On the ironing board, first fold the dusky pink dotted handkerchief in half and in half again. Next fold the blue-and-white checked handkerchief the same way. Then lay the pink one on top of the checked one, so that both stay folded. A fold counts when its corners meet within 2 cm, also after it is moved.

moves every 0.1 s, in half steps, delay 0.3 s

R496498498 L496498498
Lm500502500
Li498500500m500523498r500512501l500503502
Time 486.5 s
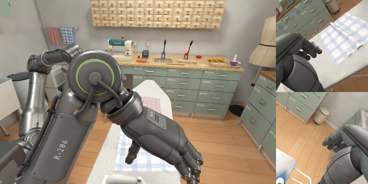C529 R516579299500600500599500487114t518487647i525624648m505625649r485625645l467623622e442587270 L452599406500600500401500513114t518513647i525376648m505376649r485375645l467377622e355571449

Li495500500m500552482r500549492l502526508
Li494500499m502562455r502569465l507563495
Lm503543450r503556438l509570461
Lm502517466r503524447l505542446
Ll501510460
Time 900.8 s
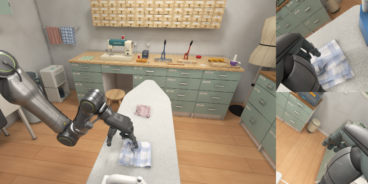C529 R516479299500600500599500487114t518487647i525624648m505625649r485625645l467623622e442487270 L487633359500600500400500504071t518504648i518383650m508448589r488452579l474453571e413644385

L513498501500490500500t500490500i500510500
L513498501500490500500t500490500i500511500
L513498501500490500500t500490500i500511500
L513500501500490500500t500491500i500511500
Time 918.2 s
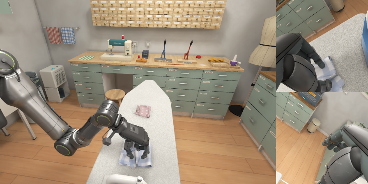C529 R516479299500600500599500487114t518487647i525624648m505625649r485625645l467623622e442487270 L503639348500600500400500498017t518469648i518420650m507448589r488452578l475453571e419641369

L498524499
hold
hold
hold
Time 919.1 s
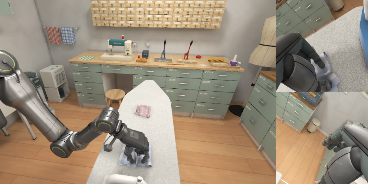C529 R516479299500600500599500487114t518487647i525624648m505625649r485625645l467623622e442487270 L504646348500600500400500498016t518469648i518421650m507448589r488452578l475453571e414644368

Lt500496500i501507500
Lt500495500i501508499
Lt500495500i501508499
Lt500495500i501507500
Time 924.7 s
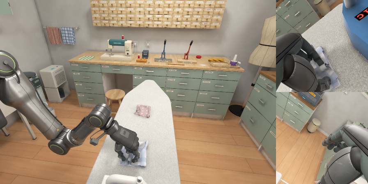C529 R516479299500600500599500487114t518487647i525624648m505625649r485625645l467623622e442487270 L492646350499600500401499515013t518462646i519416648m508448580r489452571l476452565e407647374

L491484500t499502501i499500500m500501504r500500504l501501503
L494468499m500500504r500501503l501501503
L494450504500498500500m500500503r500501503l501501503
L493442510500496500500m500500503
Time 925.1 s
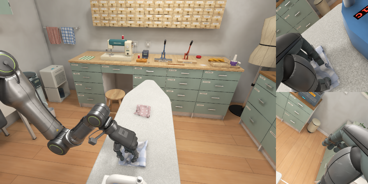C529 R516479299500600500599500487114t518487647i525624648m505625649r485625645l467623622e442487270 L491646350499600500401499515015t519464647i518414649m508448580r488451571l474452564e406647375

L489444526500492500500t500509500m500501504r500500502l500500502
L487450540501486498500t500512500i500497500m500500503r500500503l500500502
L483460547501484498500t500511500i500495500m500500503l500500502
L484468546499484497500t500506500m500499502
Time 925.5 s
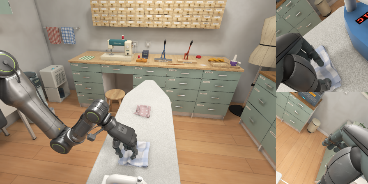C529 R516479299500600500599500487114t518487647i525624648m505625649r485625645l467623622e442487270 L490640351499600500401499514017t518466648i518414649m508448584r488452575l475453568e409646376

L488478532
hold
L495494507
hold
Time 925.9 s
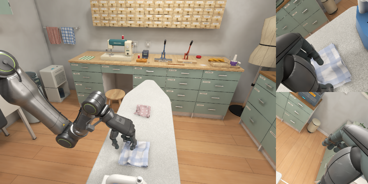C529 R516479299500600500599500487114t518487647i525624648m505625649r485625645l467623622e442487270 L488634357500600500400500507031t518478648i518410649m508449588r488452578l474454570e413644383

hold
hold
L507498523t500497500i500501500
L518500549
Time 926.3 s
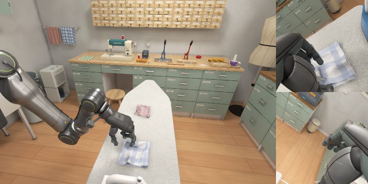C529 R516479299500600500599500487114t518487647i525624648m505625649r485625645l467623622e442487270 L487632360500600500400500504033t518479648i518409649m508448589r488452578l474453571e413643387

L530502585t501493499i501506499m500500498r500500499l500500499
L539504609500502500500t500499500i500502500m500500499r500500501l500500501
L546504628t500497500i500503500r499500500l501500500
L549502636500504500500t500503501i500499501m500500501r500500501l501500501
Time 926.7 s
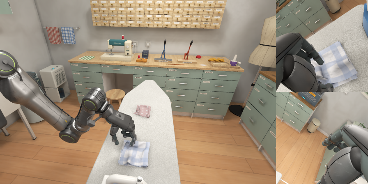C529 R516479299500600500599500487114t518487647i525624648m505625649r485625645l467623622e442487270 L488632362500600500400500504030t518477648i518410649m508448589r488452578l474453571e414642391

L549502636t500502500
L549500636
L549502637499502497500
L550502638
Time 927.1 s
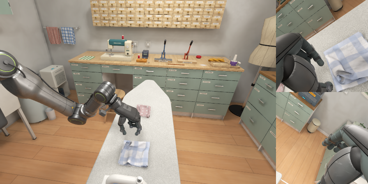C529 R516479300500600500599500487114t518487647i525624648m505625649r485625645l467623622e442488270 L495634380500600500400500506026t518474648i518413649m508448588r488452578l475454571e414633418

L551502641499502497500
L552502639
L550502638501502498500
L550502638501502498500
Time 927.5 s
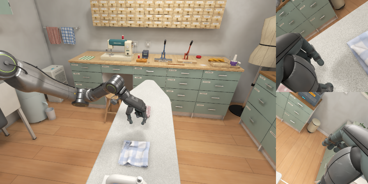C529 R516479299500600500599500487114t518487647i525624648m505625649r485625645l467623622e443488270 L503634402499600500400499507028t518476648i518412649m508448588r488452579l475454571e411619441

L549502636
L548502633501502498500
L541502614
L532500591
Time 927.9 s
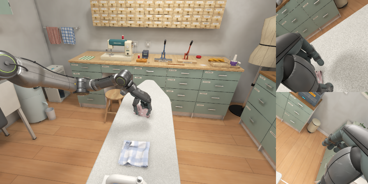C529 R516479299500600500599500487114t518487647i525624648m505625649r485625645l467623622e443488270 L511635423499600500400499509028t518476648i518412649m508448588r488452579l475454571e409607453

L519498556
L509498528
hold
L499498502501500498500
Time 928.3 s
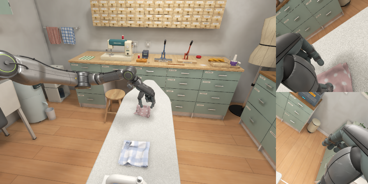C529 R516479299500600500599500487114t518487647i525624648m505625649r485625645l467623622e443488270 L518636442499600499400499510028t518476648i518412649m508448588r488452579l475454571e410599458

hold
hold
L497514488500502500500i500501500
L497530477501502503500t500499500
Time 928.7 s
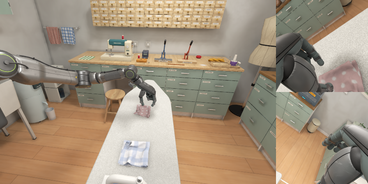C529 R516479299500600500599500487114t518487647i525624648m505625649r485625645l467623622e443488269 L519636446500600500400500510028t518476648i518412649m508448588r488452579l475454571e411598458

L497542472
L497542477501502503500
L498536486
L497532492
L497522497
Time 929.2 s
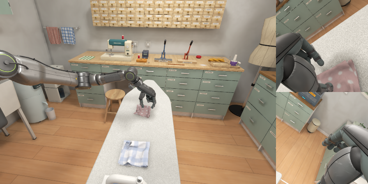C529 R516479299500600500599500487114t518487647i525624648m505625649r485625645l467623622e443488270 L519640444499600500401499510027t518476648i518413649m508448588r488452579l475454571e411601456

hold
hold
hold
hold
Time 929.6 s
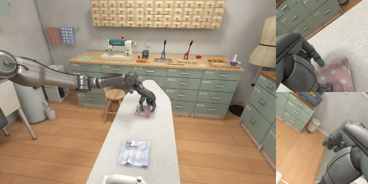C529 R516479299500600500599500487114t518487647i525624648m505625649r485625645l467623622e443488270 L519646443498600500401498511027t518475648i518413649m508448588r488452579l475454571e411604454

L494500499501500498500t500497500i500504500
L491502500499500497500t500496500i500505500
L489502500t500496500i500506500
L488502501t500496500i500506499
L489502500i500506499
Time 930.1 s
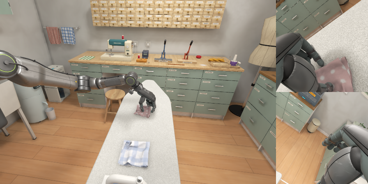C529 R516479299500600500599500487114t518487647i525624648m505625649r485625645l467623622e443488270 L519646442499600500401499511026t518475648i518413649m508448588r488452579l475454571e411605454

L489502500t500497500i500505500
L489502500t500497500
L489502500t500497500i500504500
L488502501t500497500i500505500
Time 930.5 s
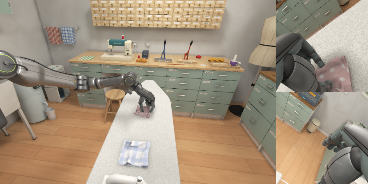C529 R516479299500600500599500487114t518487647i525624648m505625649r485625645l467623622e443488270 L518646443500600500401500511018t518470648i518420649m508448588r488452579l475454571e409604455

L487502501t500497500i500505500
L487502501t500497501i500505500
L487504501t500497501i501507500
L488504501t500497500i501507499
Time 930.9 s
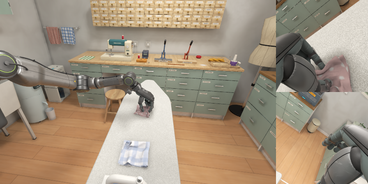C529 R516479299500600500599500487114t518487647i525624648m505625649r485625645l467623622e443488270 L517646443500600500401500511012t518466648i518424649m508448588r488452579l475454571e408604455

L488504501t500496500i501507499
L488504501t500496500i501507500
L488502501
Lt500496500i501507499
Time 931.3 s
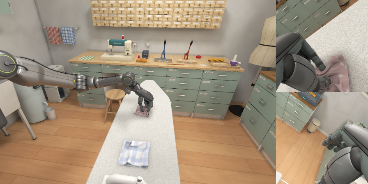C529 R516479299500600500599500487114t518487647i525624648m505625649r485625645l467623622e443488270 L516646443500600500401500511004t518461648i519430650m508448588r488452579l475454571e406604456

L491504500t500496500i501509498
Lt500495500
Lt500495500i500503499
L496500500t500497499i501506498
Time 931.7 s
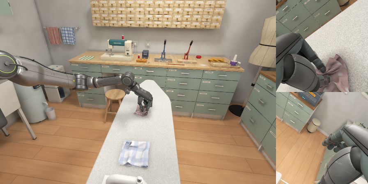C529 R516479299500600500599500487114t518487647i525624648m505625649r485625645l467623622e443488270 L515646443500600500401500511000t518457648i519434651m508448588r488452579l475454571e405604457

L496494500t501492497i502512496m500500498r500500498l500500498
L498484499t501487495i503518494m500500496r500500496l500500497
L498472499t501485495i503519494l501500497
L499464497m500500496r500500496l501499497
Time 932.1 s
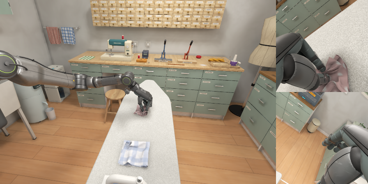C529 R516479299500600500599500487114t518487647i525624648m505625649r485625645l467623622e443488270 L514646443500600500401500511000t518455649i519434651m508448588r488452579l475454571e405604457

L499462497m500500496r500500497l501499497
L499472497m500500496r500500497l501499497
Li503516494m500500496r500500497l500500497
Lm500500496r500499497l500500497
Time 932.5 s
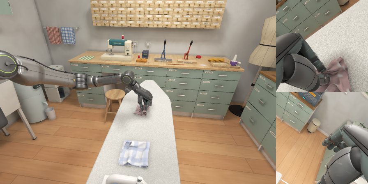C529 R516479299500600500599500487114t518487647i525624648m505625649r485625645l467623622e443488270 L514643443500600500401500511000t518456648i520438650m508448584r489452575l475453567e405602458

L498496499t502482495i503516494m500500497r499499497
Li502516494m500499497r499499497l500499498
hold
Lt502480494m500499498r500499498l500499499
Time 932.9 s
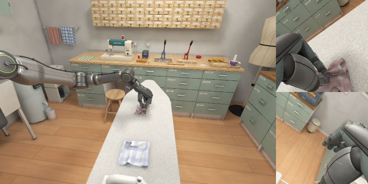C529 R516479299500600500599500487114t518487647i525624648m505625649r485625645l467623622e443488270 L515640443500600500401500511000t518457649i520439649m508448578r489452570l475453563e406600459

Lr500498499l500499499
L498494499i503516494r500498499l500499499
L496478498
L497458497
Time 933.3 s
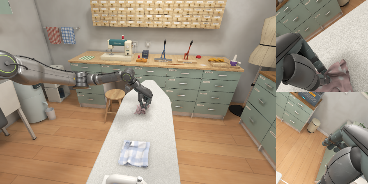C529 R516479299500600500599500487114t518487647i525624648m505625649r485625645l467623622e443488270 L515640443500600500401500511000t517458649i520440649m508447575r488450567l474451561e406600459

L495440496
L495432496
L492430492
L494432484
L490440467
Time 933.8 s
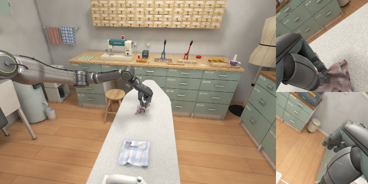C529 R516479299500600500599500487114t518487647i525624648m505625649r485625645l467623622e443488270 L515636443500600500401500511000t518457649i521440649m508447575r488449567l474450561e406598460

L487452446
L481468424
L480480408
L478488396
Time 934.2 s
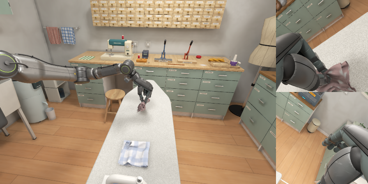C529 R516479299500600500599500487114t518487647i525624648m505625649r485625645l467623622e443488270 L514626441500600500401500511000t518457649i521440649m508447574r488449567l474450561e407592463

L477492389
L477494389
L475496388
L477494389
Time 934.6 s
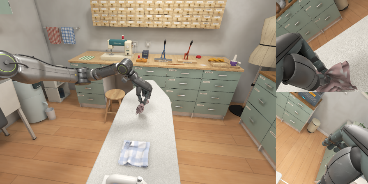C529 R516479299500600500599500487114t518487647i525624648m505625649r485625645l467623622e443488270 L512622429500600500401500511000t518457649i521440649m508447574r488449567l474450561e410595460

L477494389
L477494389
L477494389
L478496392
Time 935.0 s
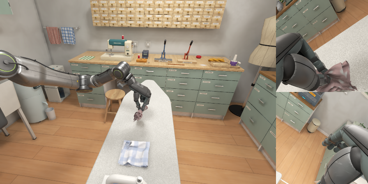C529 R516479299500600500599500487114t518487647i525624648m505625649r485625645l467623622e443488270 L509622412500600500401500511000t518457649i521440649m508447574r488449567l474450561e415604451

L480498397
L480502402
L481504404
L480504406
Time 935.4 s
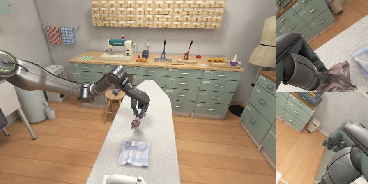C529 R516479299500600500599500487114t518487647i525624648m505625649r485625645l467623622e443488270 L506621395500600500401500511000t518457649i521440649m508447574r488449567l474450561e421615438

L482504407
L482504407
L482504407
L484504412
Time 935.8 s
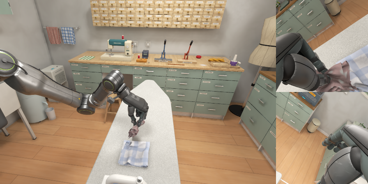C529 R516479299500600500599500487114t518487647i525624648m505625649r485625645l467623622e442488270 L503622380500600500401500511000t518457649i521440649m508447574r488449567l474450561e426624421

L484504423
L489502447
hold
hold
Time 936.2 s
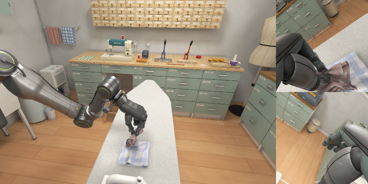C529 R516479299500600500599500487114t518487647i525624648m505625649r485625645l467623622e442488270 L501623366500600500401500511000t518457649i521440649m508447574r488449567l474450561e428631402

hold
hold
hold
L497496497
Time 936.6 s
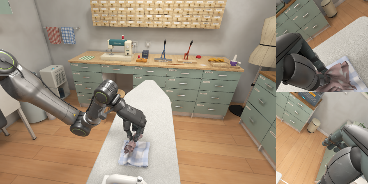C529 R516479299500600500599500487114t518487647i525624648m505625649r485625645l467623622e442487270 L500624359500600500401500511000t518457649i521440649m508447574r488449567l474450561e428634392

hold
L495498498501500498500
L479502502501502494500
L463506504500502489500
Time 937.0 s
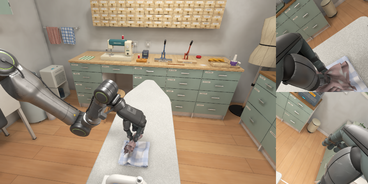C529 R516479299500600500599500487114t518487647i525624648m505625649r485625645l467623622e442488270 L500624359500600500401500511000t518457649i521440649m508447574r488449567l474450561e428634392

L449512506499502487500
L447518505499502488500
L459526504498502495500
L477532503499502502500
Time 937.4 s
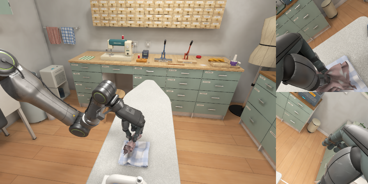C529 R516479299500600500599500487114t518487647i525624648m505625649r485625645l467623622e442488270 L498624359502600500401502512000t518457649i521440649m508447574r488449567l474450561e426635392

L496534498501502507500
L512534497502500510500
L525526493502500510500
L532520492500500509500
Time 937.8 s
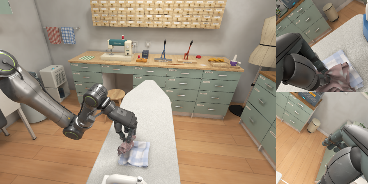C529 R516479299500600500599500487114t518487647i525624648m505625649r485625645l467623622e442487270 L492628360507600499401507513000t518457649i521440649m508447574r488449567l474450561e417640393

L536514492501500507500
L536514492501500507500
L536516494502500505500
L534520493502500505500
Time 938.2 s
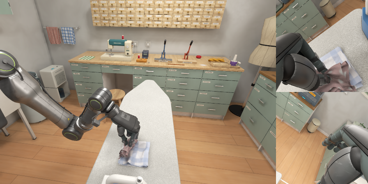C529 R516479299500600500599500487114t518487647i525624648m505625649r485625645l467623622e442487270 L495633360501600500401501513000t518457649i521440649m508447574r488449567l474450561e417640391

L531524494500500504500
L527524494500500504500
L522526494500500504500
L517526497
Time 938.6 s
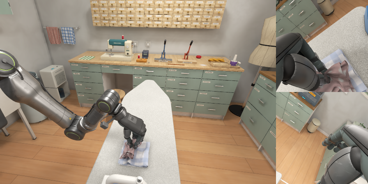C529 R516479299500600500599500487114t518487647i525624648m505625649r485625645l467623622e442488270 L500636359497600501401497513000t518457649i521440649m508447574r488449567l474450561e421639390

L512526497501500503500
L508524497
L503518497
hold
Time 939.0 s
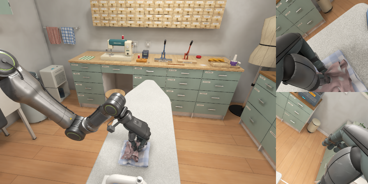C529 R516479299500600500599500487114t518487647i525624648m505625649r485625645l467623622e442488270 L504640359494600501401494513000t518457649i521440649m508447574r488449567l474450561e422638389

hold
hold
hold
L501496498t501483494i501513495m500500501l500500501
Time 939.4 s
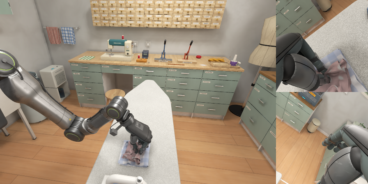C529 R516479299500600500599500487114t518487647i525624648m505625649r485625645l467623622e442488270 L506644358493600501401493513000t518457649i521440649m508447574r488449567l474450561e421639388

L505496498t501493497i499500499m500501506r500500503l501502503
L510496498t501505498i498488500m500501510r500504507l501503506
L511496496t501508499i498481502m500499509r500502506l501502509
L511498496t500510500i497478500m500500507
L510498498t500506500i499491499m500501504r500500502
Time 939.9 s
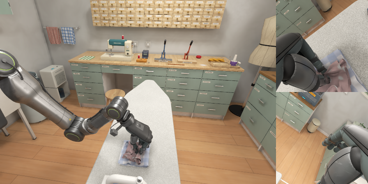C529 R516479299500600500599500487114t518487647i525624648m505625649r485625645l467623622e442488270 L506644358494600501401493513000t517458649i520440649m508448579r488449569l474452563e421639388

Lt500502500i500499499m500501502r500500502
L503496499i500503500r500500502
Lr500500502
L499492497i500501500r500500502
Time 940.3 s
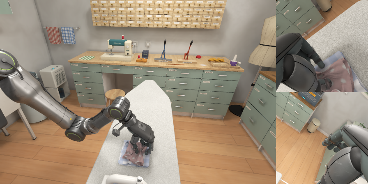C529 R516479299500600500599500487114t518487647i525624648m505625649r485625645l467623622e442487270 L508644358493600501401493513015t518467648i518420649m508448588r488452575l474453570e423638388

L497478497499500497500t500499500r500500502
L496460498499500493500
L492444499500500491500
L487438501499500488500
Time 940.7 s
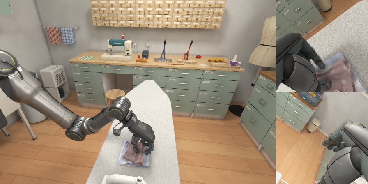C529 R516479299500600500599500487114t518487647i525624648m505625649r485625645l467623622e442488270 L509643358493600501401493513014t518467648i518422650m508448588r488452577l475453571e423637388

L469444501499500488500
L452454505498500486500
L433470508498500486500
L425480511498500486500
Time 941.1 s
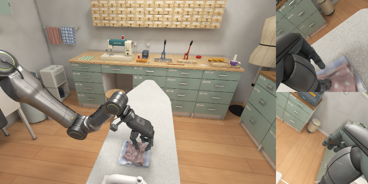C529 R516479299500600500599500487114t518487647i525624648m505625649r485625645l467623622e442488270 L508636358498600500401498513013t518466648i518422649m508448588r488452578l475453571e425636389

L419488510499500487500
L419492510499500487500
L423494510499500488500
L432494509498500490500
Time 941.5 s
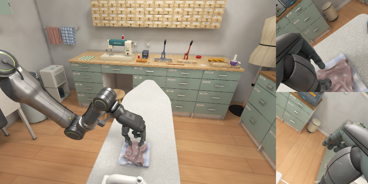C529 R516479299500600500599500487114t518487647i525624648m505625649r485625645l467623622e442487270 L499631359507600499401507513013t518466648i518422649m508448588r488452578l475453571e420639391

L454496506
hold
L489498500
hold
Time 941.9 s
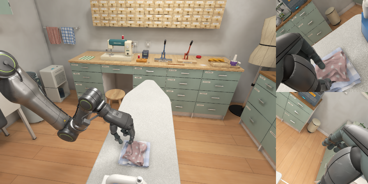C529 R516479299500600500599500487114t518487647i525624648m505625649r485625645l467623622e442487270 L488630361513599498402513513013t518466648i518422649m508448588r488452578l475453571e409644392

hold
hold
L497498497505504489500
L496500494510510478500
